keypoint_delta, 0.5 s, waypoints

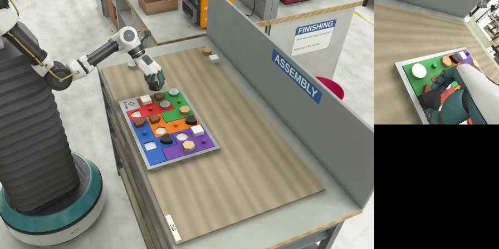R -136 935 1256, 0 100 0, 82 0 -57, 36, tips 14 21 124, 24 72 125, 6 72 125, -10 42 56, -22 42 51. Base. Camera 1021, 0 68 73, 100 0 0

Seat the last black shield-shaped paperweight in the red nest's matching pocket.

R436506383511500485494499511t502513498i499493499m500494499r500500500l501499501 B500500500
